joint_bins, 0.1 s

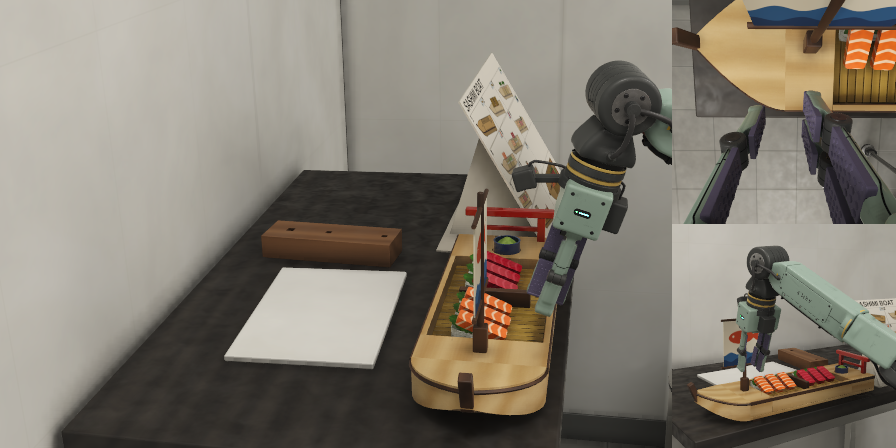R joints -108 103 62 85 73 101 15, 517 459 155, 30 0 -95, -1 -100 0, 32. Torso joints 600. Base. Camera 481 1581 652, 23 -91 -34, -97 -23 -5

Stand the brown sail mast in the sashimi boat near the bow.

done
